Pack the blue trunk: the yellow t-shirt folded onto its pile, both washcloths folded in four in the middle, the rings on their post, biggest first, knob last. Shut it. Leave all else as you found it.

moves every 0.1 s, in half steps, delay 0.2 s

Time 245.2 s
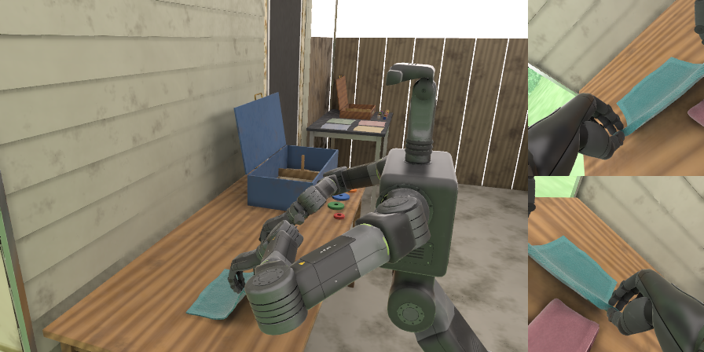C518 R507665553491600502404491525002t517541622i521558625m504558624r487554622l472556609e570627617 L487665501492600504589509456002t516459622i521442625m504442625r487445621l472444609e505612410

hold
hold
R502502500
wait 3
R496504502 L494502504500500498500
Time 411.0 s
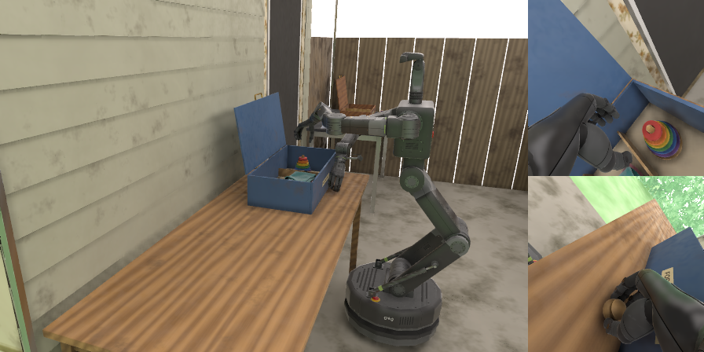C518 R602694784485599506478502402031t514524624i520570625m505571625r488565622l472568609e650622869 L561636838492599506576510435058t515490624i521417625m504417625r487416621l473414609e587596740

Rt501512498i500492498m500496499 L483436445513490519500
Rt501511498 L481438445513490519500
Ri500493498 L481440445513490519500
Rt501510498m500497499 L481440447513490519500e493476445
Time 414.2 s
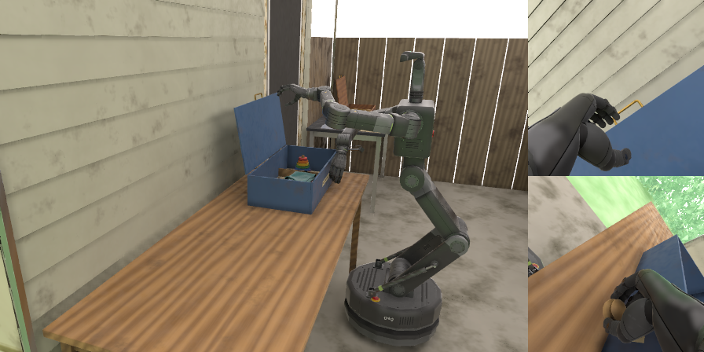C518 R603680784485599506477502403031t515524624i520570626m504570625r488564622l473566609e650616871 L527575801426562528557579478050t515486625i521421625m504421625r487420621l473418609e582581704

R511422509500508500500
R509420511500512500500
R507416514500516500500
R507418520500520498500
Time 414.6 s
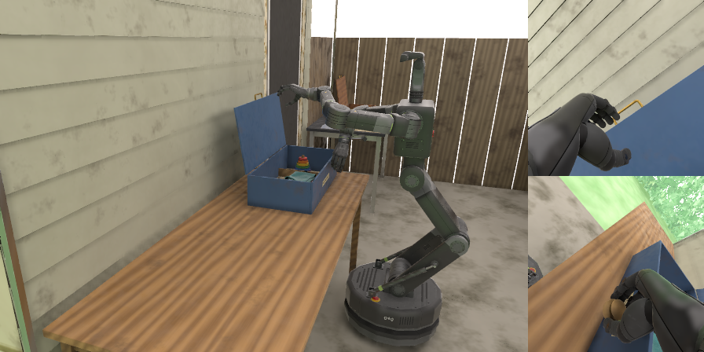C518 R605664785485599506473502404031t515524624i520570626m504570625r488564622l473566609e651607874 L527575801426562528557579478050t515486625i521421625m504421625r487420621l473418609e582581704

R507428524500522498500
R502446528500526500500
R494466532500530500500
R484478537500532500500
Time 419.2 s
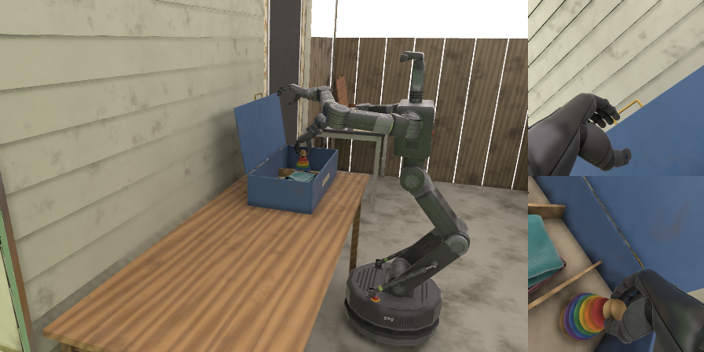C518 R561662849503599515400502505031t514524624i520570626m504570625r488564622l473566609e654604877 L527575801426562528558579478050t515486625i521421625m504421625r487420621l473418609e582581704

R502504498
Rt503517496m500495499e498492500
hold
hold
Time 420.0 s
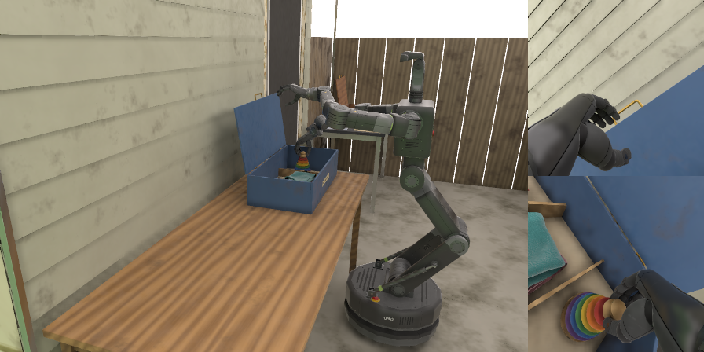C518 R561664849503599515400502505031t515525624i520570626m504570625r488564622l473566609e654604877 L527575801426562528558579478050t515486625i521421625m504421625r487420621l473418609e582581704

R502508498
hold
R502504500
hold
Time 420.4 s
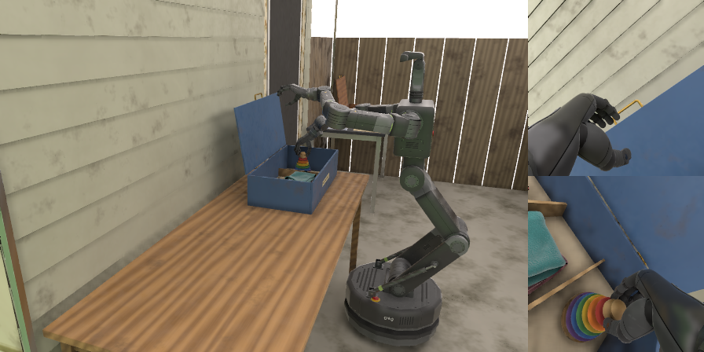C518 R561665849503599515400502505031t515524624i520570626m504570625r488564622l473566609e653604877 L527575801426562528558579478050t515486625i521421625m504421625r487420621l473418609e582581704

hold
Rt500509498i500494499m500497499
Rt499500500i500499500m500499500
Rt500499500i500501500m500501500r500501500l500501500
R502502500t500499500i500502500m500502500r500502500l500502500
Rt501499500m500502500r500503500l500503500
Rr500502500l500502500
Rt500497500i500503500m500503500r500503500l500504500
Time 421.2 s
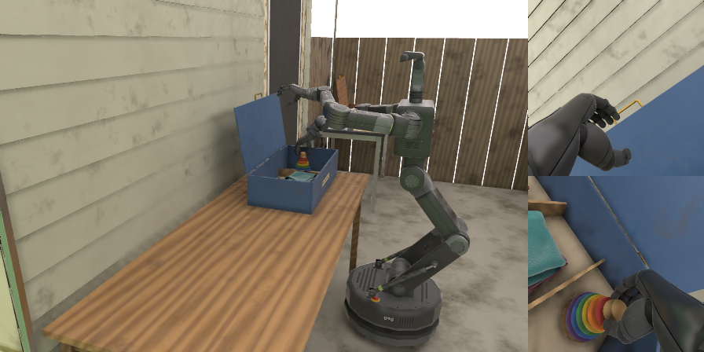C518 R561665849503599515400502505034t515522625i520571626m504571625r488564622l473567609e653604877 L527575801426562528558579478050t515486625i521421625m504421625r487420621l473418609e582581704

R502498498m500502500r500505500l500505500
Ri500502500m500501500r500508500l500507500
hold
Rt500498500i501502500m500502500r500506500l500506500
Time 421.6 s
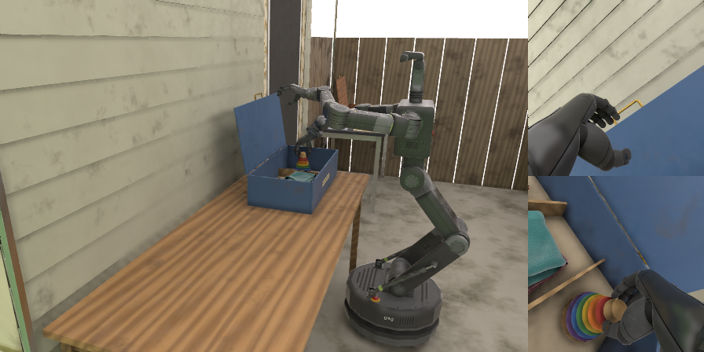C518 R561665849503599515400502505040t515520625i520574626m504574625r488569622l473572609e653604877 L527575801426562528558579478050t515486625i521421625m504421625r487420621l473418609e582581704

R500498500
hold
hold
R502500498t500497500i500502500m500503500r500503500l500503500
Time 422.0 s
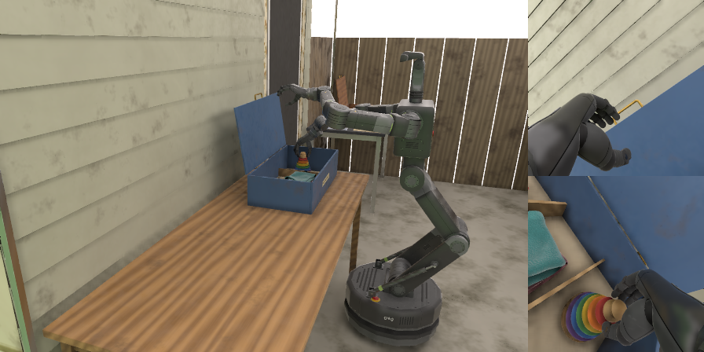C518 R561665849503599515400502505043t515518625i521576626m504576625r488576622l473578609e654604877 L527575801426562528558579478050t515486625i521421625m504421625r487420621l473418609e582581704

R502498498
R502492498
R502484498
R504472498
R504458498
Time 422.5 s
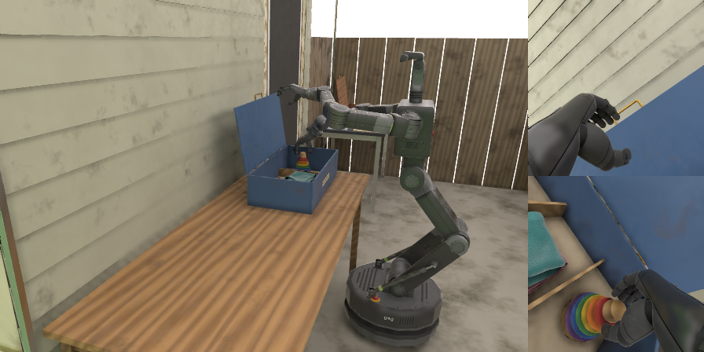C518 R561664849503599515400502505048t515516625i521578626m504579626r488579622l473581609e653604877 L527575801426562528558579478050t515486625i521421625m504421625r487420621l473418609e582581704

R506450498
R510448499496500500500
R520452499494498500500
R530456498490498501500
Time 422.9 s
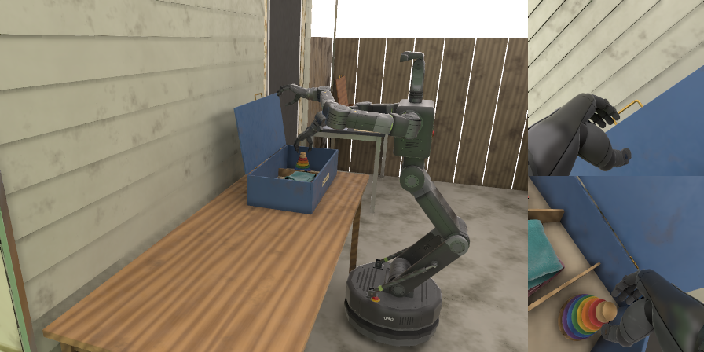C518 R561657849503599515400502505048t515515625i521578626m504579626r488579622l473581609e654601878 L527575801426562528558579478050t515486625i521421625m504421625r487420621l473418609e582581704

R544458499488498503500
R556464499488498503500e552484533
R566470500488496501500
R568478498488496501500
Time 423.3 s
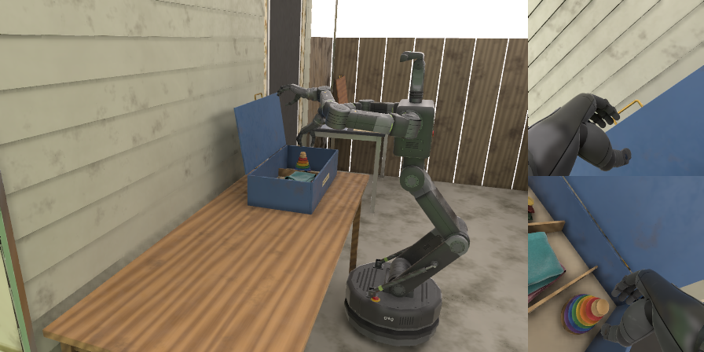C518 R566648848501600509400501504048t515515625i521578626m504579626r488579622l473582609e659598882 L527575801426562528558579478050t515486625i521421625m504421625r487420621l473418609e582581704

R560486498490498499500
R548492497494500500500
R530496498496500500500
hold
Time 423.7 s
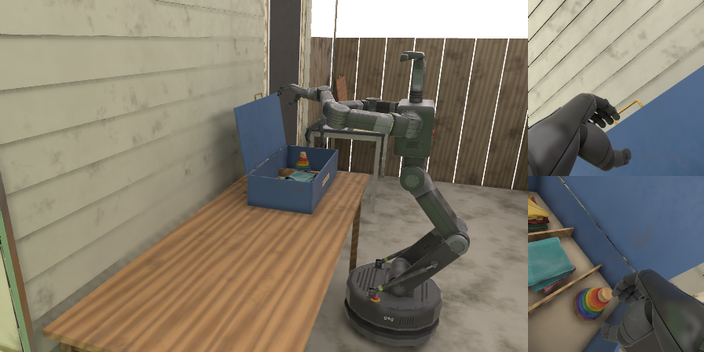C518 R579643848500600502400500501049t515515625i521578626m504579626r488579622l473582609e671596888 L527575801426562528557579478050t515486625i521421625m504421625r487420621l473418609e582581704

hold
hold
R502502498
hold
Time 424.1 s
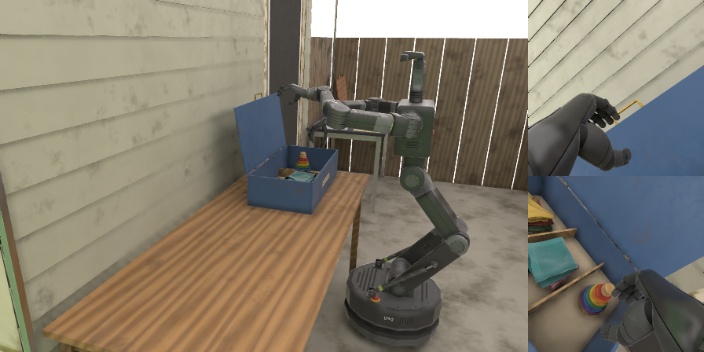C518 R582642848500600500400500501049t515515625i521578626m504579626r488579622l473582609e674596890 L527575801426562528558579478050t515486625i521421625m504421625r487420621l473418609e582581704

R508502500500498500500 L500500500r500501500
R514500503 L496500502
R528500506500494502500 L492498504t500497500i500501500m500501500l500502500
R540500508500492504500 L486496507t500493499i500504499m500502499r500501500
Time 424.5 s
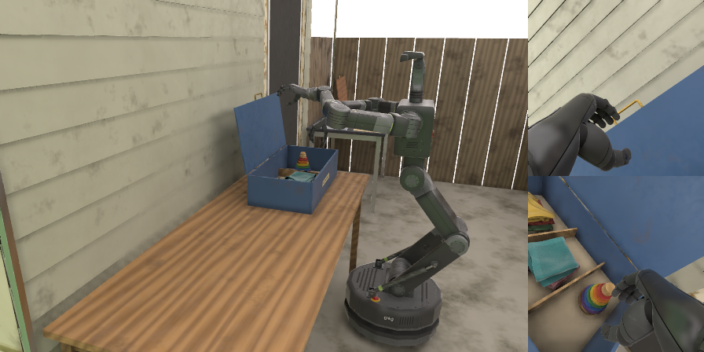C518 R583642848500600500400500501049t515515625i521578626m504579626r488579622l473582609e674596890 L527575801426562528557579478050t515486625i521421625m504421625r488420621l473418609e582581704

R553502511500490504500 L481494509t500499500i500501500m500501500r500502500l500502500
R563500514500490504500 L477492513502500502500t500494500i500504500m500502500
R567500516500488504500 L475492513t500501500i500501500r500502500l500502500
R569500518500488506500 L473492512t500497500m500501500r500502500
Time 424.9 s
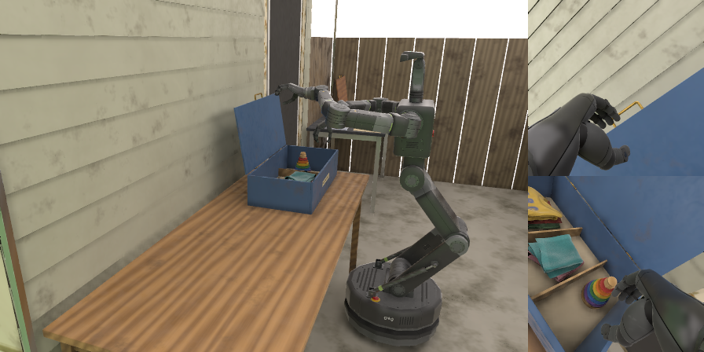C518 R591642850498600500400498496049t515515625i521578626m504579626r488579622l473582609e682597892 L524574803426562528558579478044t515482624i521423625m504422625r488422621l473420609e582581706

R567502518500488506500 L473492512500500502500t500493499i500504500m500502500r500503500l500503500
R567502518500488504500 L473492512t500499500i500500501m500501500r500502500
R567502520498484506500 L473492512502500504500t500496499i500503500m500502500r500502500l500502500
R567504522495480512500 L473492512t500503500i500501500m500503500
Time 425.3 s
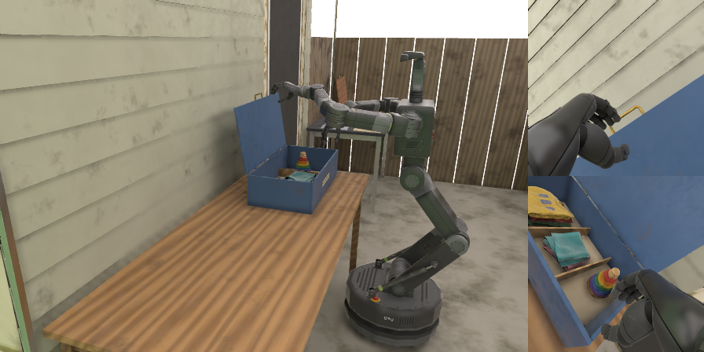C518 R604642854494600500401494488049t515515625i521578626m504579626r488579622l473582609e698596895 L518572805426561528557580478037t515477624i521426625m504424625r488424622l473422609e582581710

R569506522493476516500 L473494512t500501500m499500500r500502500l500502500e503492522
R569510522493474516500 L473492514t500497500i500503500m500501500r500502500
R567514524493474516500 L473492512500500502500t500500501i500502500m500502500r500502500l500503500
R567516524493474516500 L471492512t500498500m500502500r500502500
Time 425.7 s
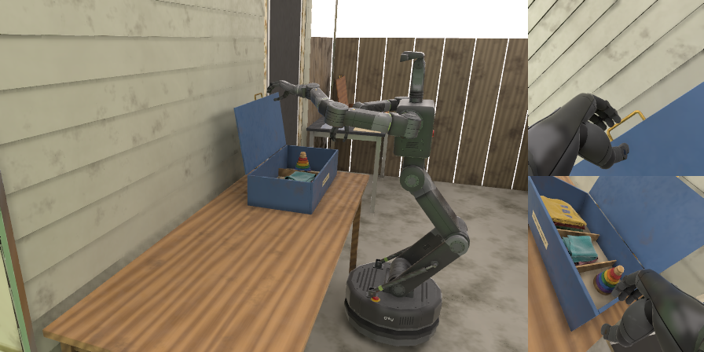C518 R617643858486599495404485474049t515515625i521578626m504579626r488579622l473582609e717595894 L513571809425559528556580479037t515478624i521427625m504426625r488426622l473424609e582580714

R565518526493476516500 L471492510502500502500t500494499i500504499m500503499r500503500l500503500
R565520526493476516500e568492474 L473490512502500502500t500501500i501500500m500501500r500502500
R559520526493476516500 L475492513t500496500i500502500m500501500r500502500l500502500
R553518523493478516500 L477494511t500502501i500500501m500501501
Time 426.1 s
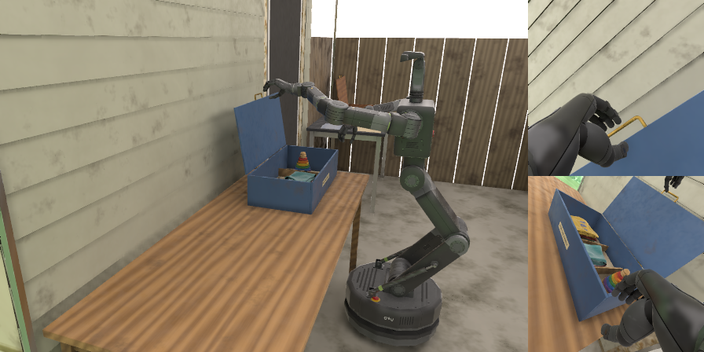C518 R630646863477597488412474460049t515515625i521578626m504579626r488579622l473582609e735592889 L507569811424559529555581479029t515474624i521431625m504428625r488429621l473427609e583579719

R543518519495480514500 L480494507502500502500t500499500m500500501r500501500
R531514512497486510500 L486496505t500494499i500504500m500502500r500501500
R520508507498490506500 L490498501t500501500i500501500m500503500
hold
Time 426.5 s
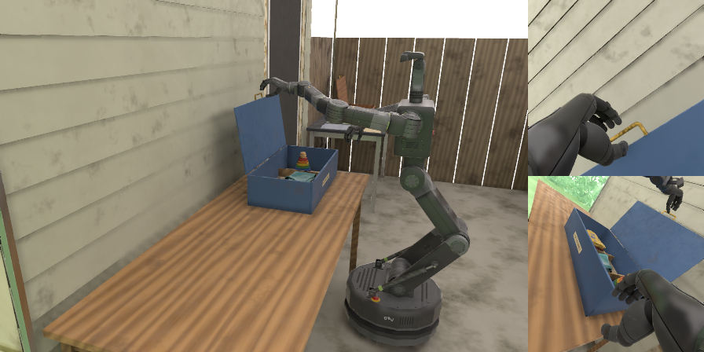C518 R639649867470593480421464450049t515515625i521578626m504579626r488579622l473582609e744592884 L503567814424558529554582480029t515474624i521431626m504429626r488431621l473429609e584579724

hold
L500502498i500499500
hold
hold
hold
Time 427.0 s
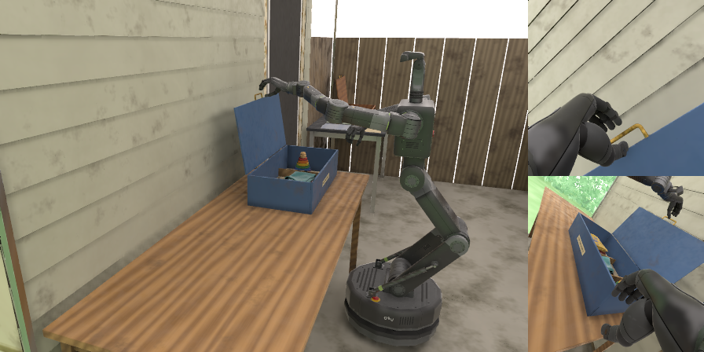C518 R641650868469593478423462448049t515515625i521578626m504579626r488579622l473582609e745592883 L502567814424557529554582480028t515475624i521432626m504432626r488431621l473429609e584579725

hold
R498502496 L500502496
hold
L498502496
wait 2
L496502500
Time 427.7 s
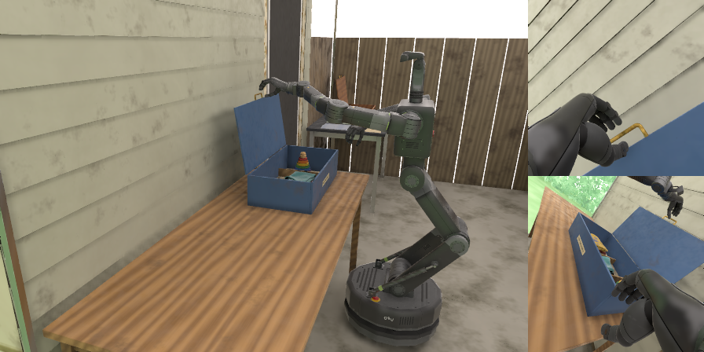C518 R641650867469593478423462448049t515515625i521578626m504579626r488579622l473582609e745592884 L502567814424557529554582480028t515475624i521432626m504432626r488431621l473429609e584579725

L488502503
L480500507
L473500508
L469500508
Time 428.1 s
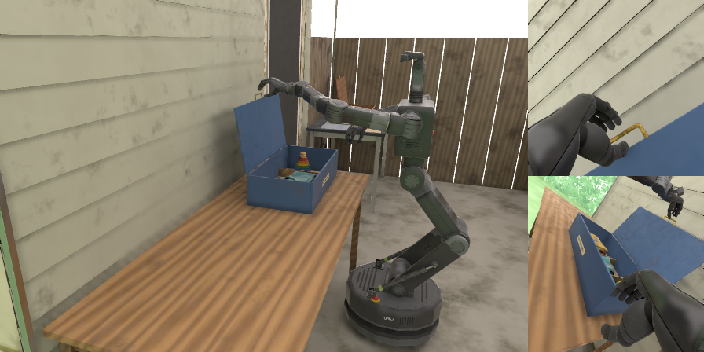C518 R641650867469593478423462448049t515515625i521578626m504579626r488579622l473582609e745592884 L500567815424558529554582480028t515475624i521432626m504432626r488431621l473429609e584579726

L469502508
L476500507
L484500503t500498500i500502500m500502500r500502500l500503500
L492502500t500495499i500503499m500502499r500507500l500507500
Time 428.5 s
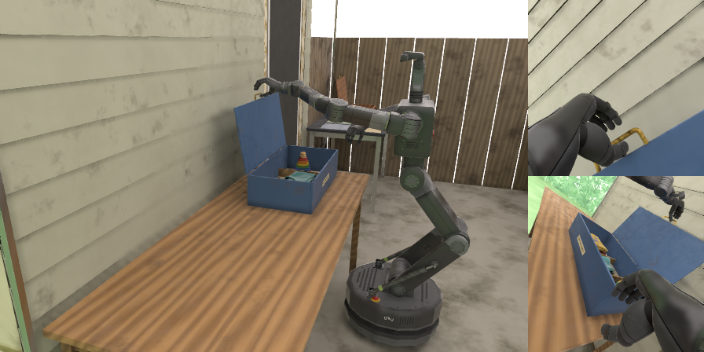C518 R641650867469593478423462448049t515515625i521578626m504579626r488579622l473582609e745592884 L494567817424558529554582480028t515475624i521432626m504432626r488431621l473429609e586579732

L498504498t501488498i500506499m500503499
L502504496t502481495i500509497m500504498
L502504496t502481495m500504499
L502502496t502480493i499507498m500504499
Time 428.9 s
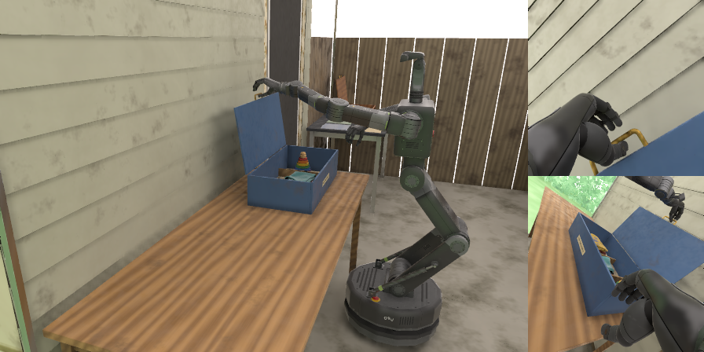C518 R641650867469593478423462448049t515515625i521578626m504579626r488579622l473582609e745592884 L493568817424558529554582480023t515473624i521436625m504434625r488437621l472435609e587579735

L504500496t501484495i500503500m500502500
L504498496t501484494i500502499e500492492
L504498496t501488496i500499500
L504496494t502487495i500500499
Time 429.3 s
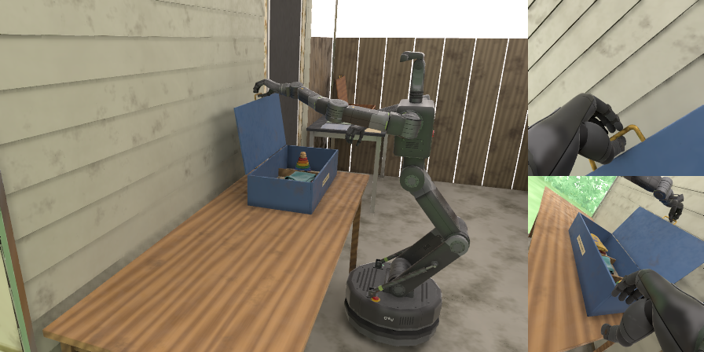C518 R641650867469593478423462448049t515515625i521578626m504579626r488579622l473582609e745592884 L493570817424558529554582480010t515466622i521444623m504438624r488438621l473435609e586580734

L506498494t501489496i500499500
L506500496t502487495i500501500m500500499
R502500498 L506500496t502486495i500502500m500501499
Lt502483494i500505499m500504499r500502500l500502500
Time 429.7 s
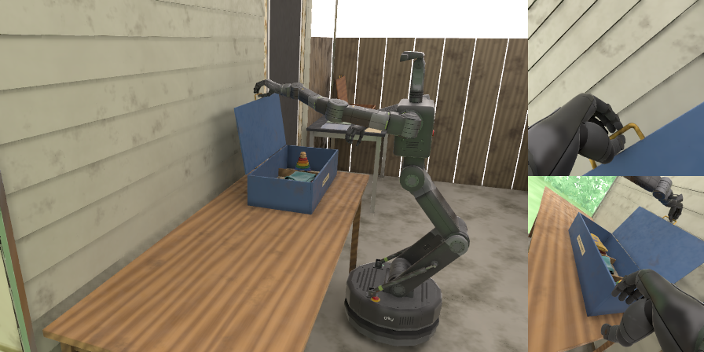C518 R640650868469593478423462448049t515515625i521578626m504579626r488579622l473582609e745592884 L494570817424557529554582480008t516464622i521444622m504438624r488438621l473435609e586579733

Li500505499r500504500l500504500
Lt502484494i500504499m500504500l500505500
Lt502484494i500505499m500503500r500504500l500504500
Lt502483494m500503500l500503500
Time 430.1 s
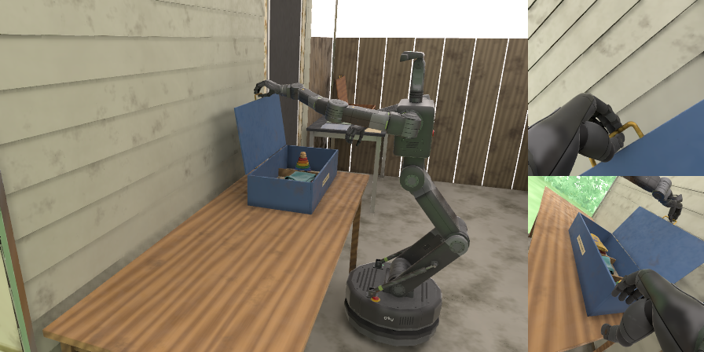C518 R641650868469593478423462448049t515515625i521578626m504579626r488579622l473582609e745592884 L494571817424558529554582480002t516461621i521447622m504442623r488441621l472438609e586580732

Lt502483493i499506499r500503500l500502500
Lt502482493i499506498m500503500l500503500
L506496496t502481492i499507498r500503500
L514496493i500507497l500502500
L523496489498500498500t502480491i500508497m500502499l500502500
L533496486498500496500t503480492r500503499
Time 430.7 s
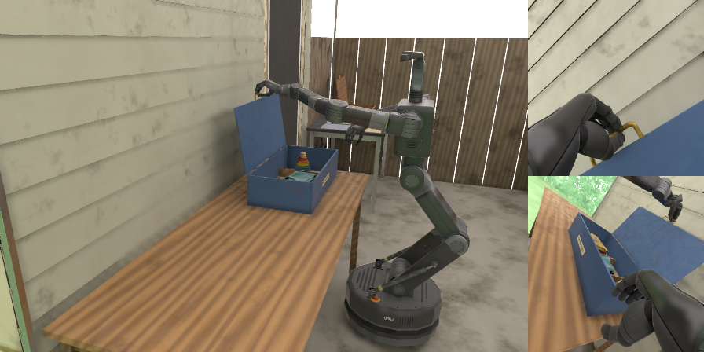C518 R640650868469593478423462448049t515515625i521578626m504579626r488579622l473582609e745592884 L494571817424557529554582480000t516460622i520447623m504446623r488445622l472443609e586580732

L541496482498500496500m500503499r500504498
L547496479498500494500i499509496
L551496479498500494500i499510496l501502500
L551496479498498494500r501503499e496490464
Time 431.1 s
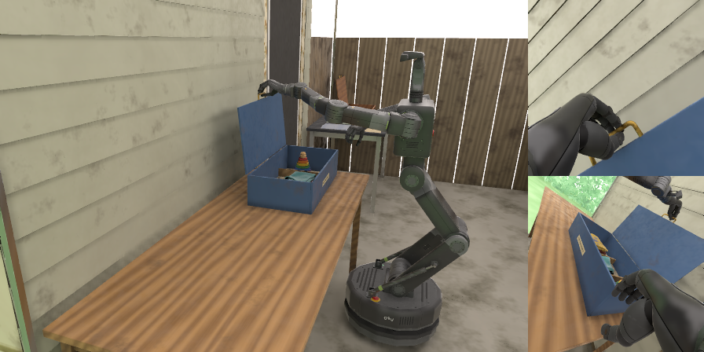C518 R641650868469593478423462448049t515515625i521578626m504579626r488579622l473582609e745592884 L500570815424559529555581479000t516458622i521447623m504446623r487446622l472445609e584579726

L551498477498500494500t503481492e496488464
L551500477498500494500i499510496l500502499e498488462
L553502477498500492500
L551504479
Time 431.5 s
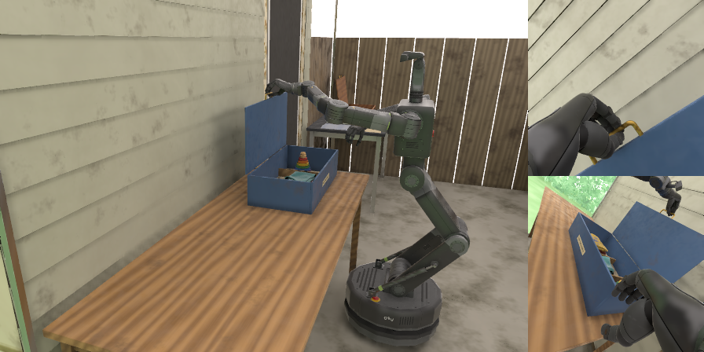C518 R641650868469593478423462448049t515515625i521578626m504579626r488579622l473582609e745592884 L509569811426562527558579478000t516458622i521448623m504447623r488446621l473445610e583578719

L549504479498500494500t502480491i500510496l500501500
L549506479498500494500
L549508479498500492500i500511495
L551510479498500492500r500502499e501492476
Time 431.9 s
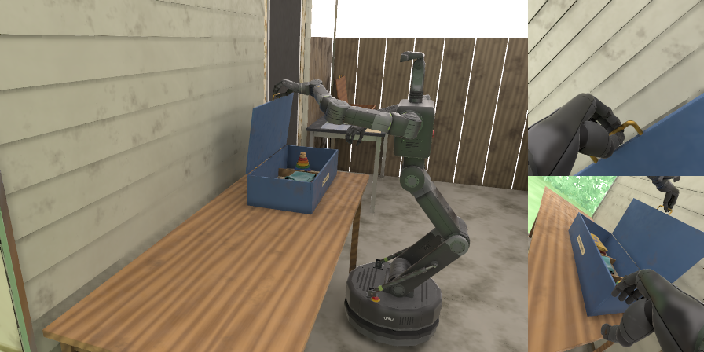C518 R641650868469593478423462448049t515515625i521578626m504579626r488579622l473582609e745592884 L520570807429565527560576477000t516458622i520448624m504448623r488447621l472446609e583577713

L549510479i498511495
L549512479498500494500m501502500
L547514479498500492500
L549516479498500492500m500501500r500501500
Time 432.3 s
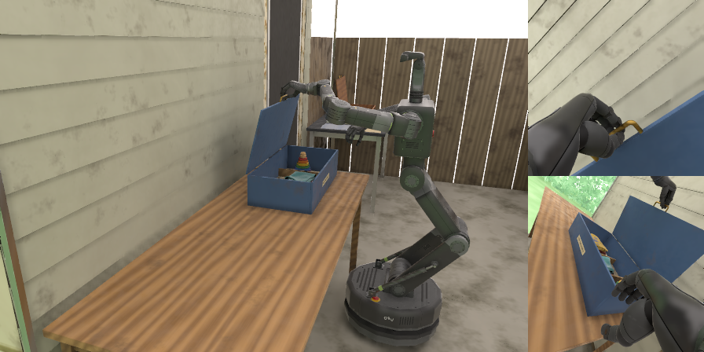C518 R641650868469593478423462448049t515515625i521578626m504579626r488579622l473582609e745592884 L529572804431568525563573475000t516458622i522449624m504448623r488447621l472445609e583577708

L547516479498500492500t503479491
L547518479498500492500i500511495e501498484
L545518479498500492500e501498482
L545520479498500492500r500502499e501500484
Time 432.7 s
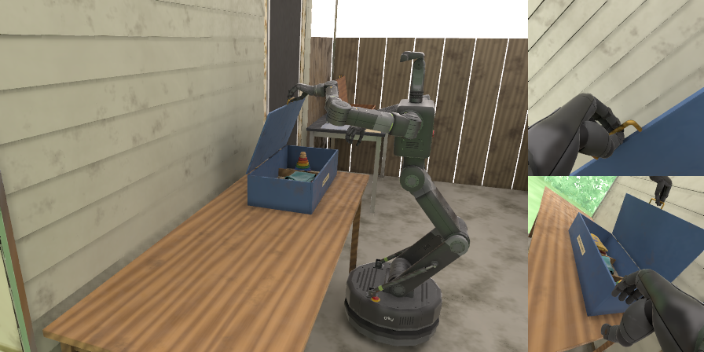C518 R641650868469593478423462448049t515515625i521578626m504579626r488579622l473582609e745592884 L539576800434571524567570474000t516458622i520449623m504449623r488447621l472445609e583577704

L543520481498498492500e501500488
L539520482498498494500i499512495m500503499r500501500e501500490
L531516486500500494500t502479490l499502500e500502492
L523512487500500494500e500502494
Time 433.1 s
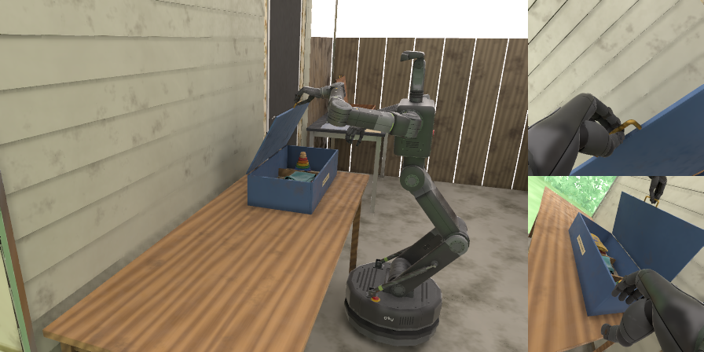C518 R641650868469593478423462448049t515515625i521578626m504579626r488579622l473582609e745592884 L548580797438575523570566473000t516457623i520449624m504449623r487448621l473445609e583577702

L515506491i501513494r500502500e500500498
Lt502478490m501501500l500503499e500498498
Li500510496l500504499
L502498496r500502499
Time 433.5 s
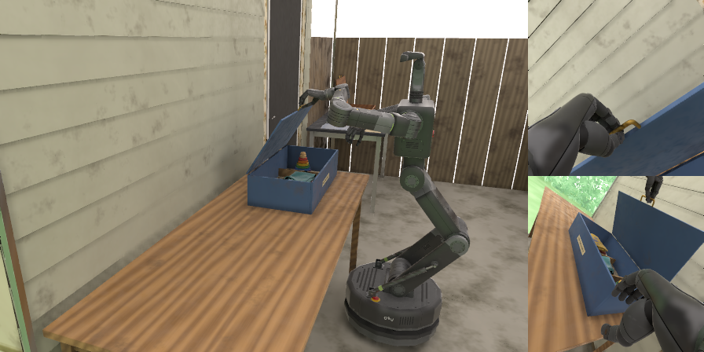C518 R641650868469593478423462448049t515515625i521578626m504579626r488579622l473582609e745592884 L553583795440577522572564473000t516458623i520449624m504450623r487448622l472445610e583578701

Lm500502499
Ll501504499
L506502492t503477489
L513506491500500498500r501501500
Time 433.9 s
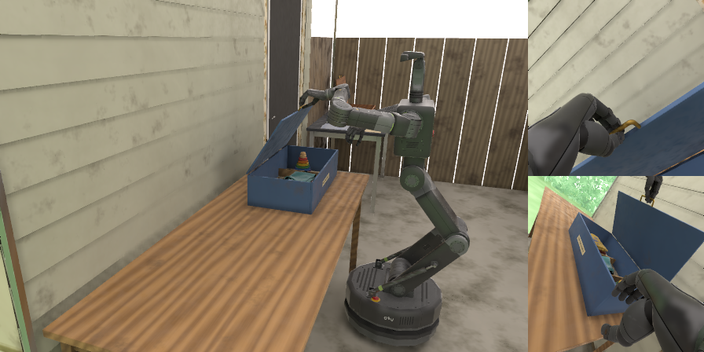C518 R641650868469593478423462448049t515515625i521578626m504579626r488579622l473582609e745592884 L553583795440577522572564472000t516458623i520449624m505450623r487449622l471445610e583578701

L523514487500500496500
L531518484500500494500
L537526482498498492500
L539530480498498492500t502477489
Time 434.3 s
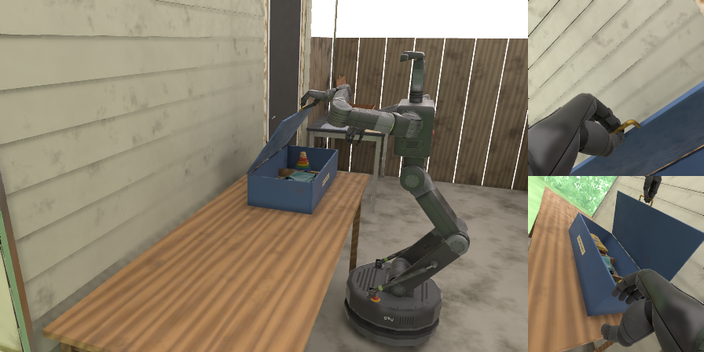C518 R641650868469593478423462448049t515515625i521578626m504579626r488579622l473582609e745592884 L555585794441578522572563472000t516458623i520449624m504451623r487449622l472446610e583578700

L543534481499498490500e498506494
L543536481499500490500e500506498
L541538480499500490500e500506498
L539538480498500492500
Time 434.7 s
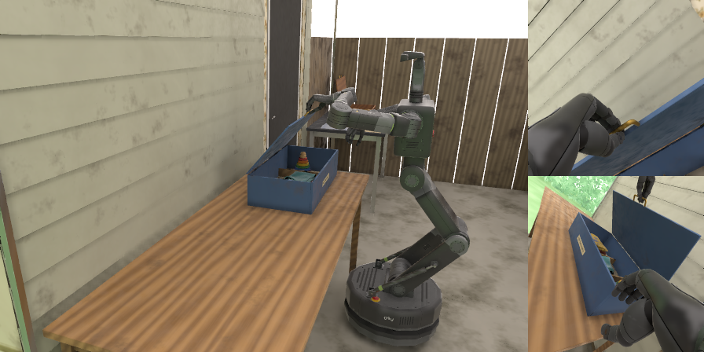C518 R641650868469593478423462448049t515515625i521578626m504579626r488579622l473582609e745592884 L563591791445581520575559471000t516458623i520449624m504451623r488449622l472446610e583580700

L537538482498500492500
L537540482499498490500t502476489
L537542482499498490500
L535544482499500490500
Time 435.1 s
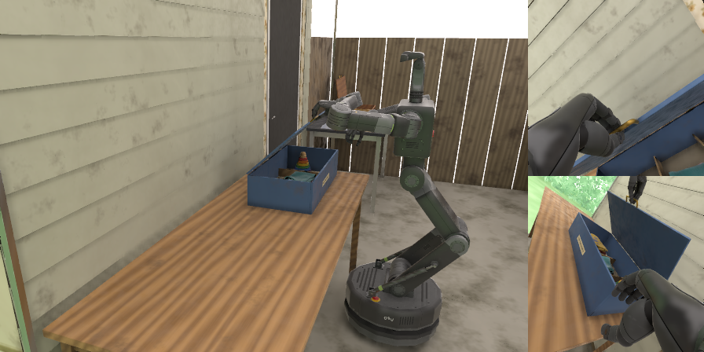C518 R641650868469593478423462448049t515515625i521578626m504579626r488579622l473582609e745592884 L570598788449584519578555470000t516458623i520449624m504451623r488449622l472446610e583582699

L533544484498500492500
L533546484498500492500t502476488
L531548484498498492500e498522506
L529548486500500492500e500522504
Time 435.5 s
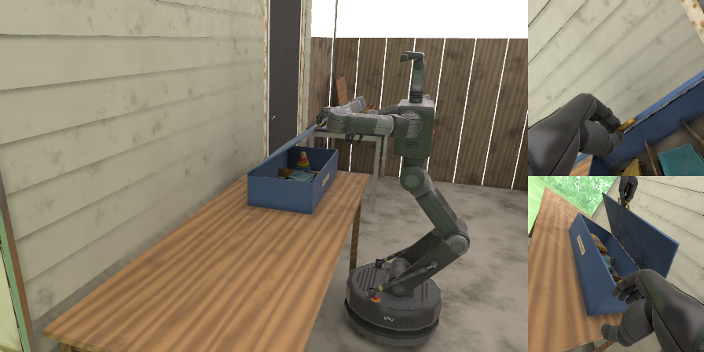C518 R641650868469593478423462448049t515515625i521578626m504579626r488579622l473582609e745592884 L577607786454587517581549469000t516458623i520449624m504451623r488449622l472446610e582586700

L527548486500500494500e500524504
L527552486500500494500e500526504
L525552487500498494500e498528504
L525554487500498494500e500530506
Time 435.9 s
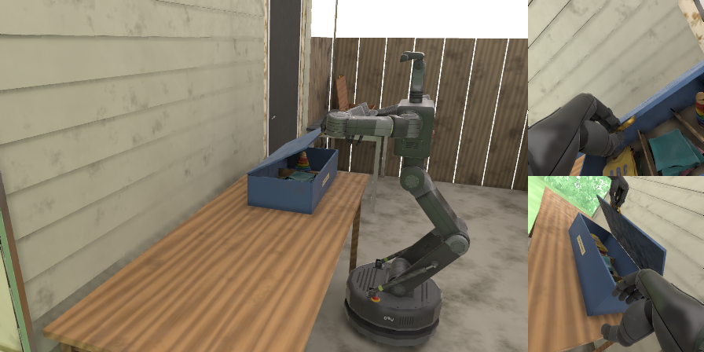C518 R641650868469593478423462448049t515515625i521578626m504579626r488579622l473582609e745592884 L583617784457589516583546468000t516457623i520449624m504451623r488449622l472446610e582590701

L523554487e500530504
L521556489500500496500
L519556489500500496500t502476488
L517556491500500494500
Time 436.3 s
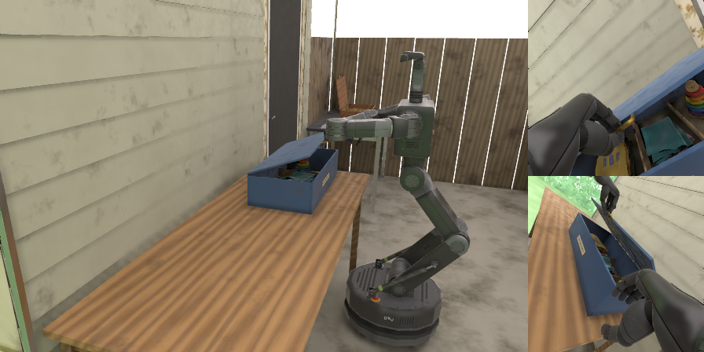C518 R641650868469593478423462448049t515515625i521578626m504579626r488579622l473582609e745592884 L587627782459590515584543468000t516457623i520449624m504451623r488449622l473446610e582596702

L515556491i500511495m500502499
L514556493t502475488e504532502
L512554493500498496500e502528500
L508548495e504526500
